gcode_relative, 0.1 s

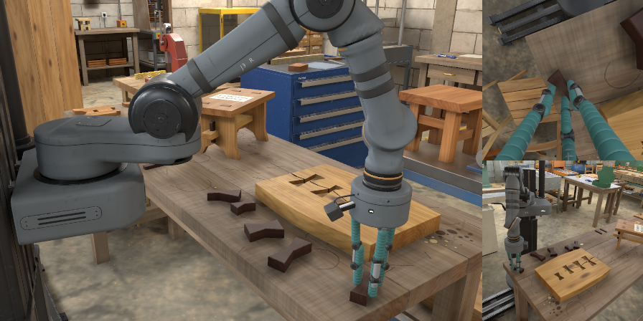R 538 -190 29, 0 1 -100, -62 79 1, 29. Base. Camera 72 -774 534, 32 88 -35, 94 -34 0

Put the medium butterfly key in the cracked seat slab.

G91 G1 X0.3 Y1.6 Z10.4 A0.0 B0.0 C0.0 S18.6
